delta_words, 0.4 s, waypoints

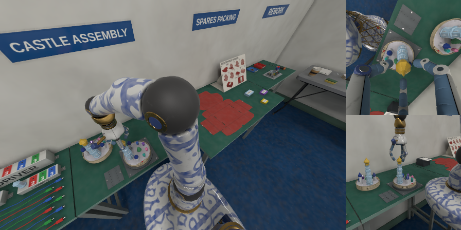R -265 523 297, -3 100 2, -57 -3 82, 51, tips 0 -34 146, 29 16 147, -29 17 146. Base. Camera 739, 0 73 68, 100 0 0

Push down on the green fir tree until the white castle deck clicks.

R right 10 up 29 away 6 tipnear 1 ccw 1 tipleft 1 close 11t500504500i494497500m505497500 B500500500
